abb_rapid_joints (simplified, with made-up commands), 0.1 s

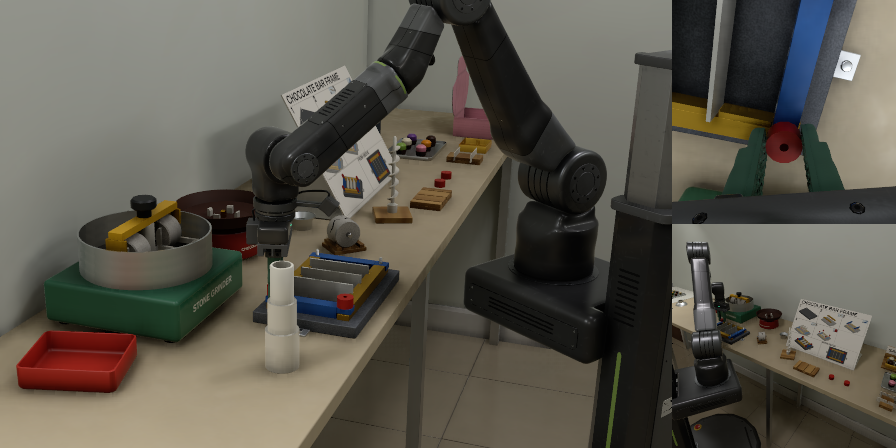R joints -83 46 78 0 56 -148, 195 535 55, 0 0 -100, -78 63 0, 26. Torso joints 408. Base. Camera -958 1314 639, 75 -58 -32, -61 -79 1
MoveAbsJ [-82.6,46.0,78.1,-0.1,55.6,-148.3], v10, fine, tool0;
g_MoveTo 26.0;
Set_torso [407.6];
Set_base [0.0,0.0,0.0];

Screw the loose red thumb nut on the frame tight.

MoveAbsJ [-82.5,46.0,77.9,0.4,56.0,-120.7], v20, fine, tool0;
g_MoveTo 0.3;
